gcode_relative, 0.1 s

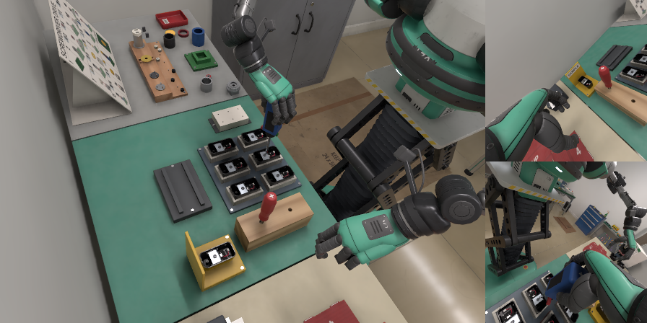R 370 -127 997, -9 9 -99, -45 88 12, 36, tips 13 21 124, 22 71 125, 4 73 125, -13 65 122, -27 67 109. L 443 238 1011, -1 -3 -100, -97 26 0, 54, tips 15 -12 124, 23 -81 125, 6 -81 126, -10 -40 66, -21 -40 59. Base. Camera 775 337 1584, -35 -49 -80, -89 45 11

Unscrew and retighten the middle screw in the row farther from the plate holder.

T1 G91 G1 X1.6 Y-0.9 Z-0.1 A0.1 B0.0 C12.5 S20.5
T2 G91 G1 X0.0 Y0.0 Z0.0 A0.0 B0.0 C0.0 S53.9
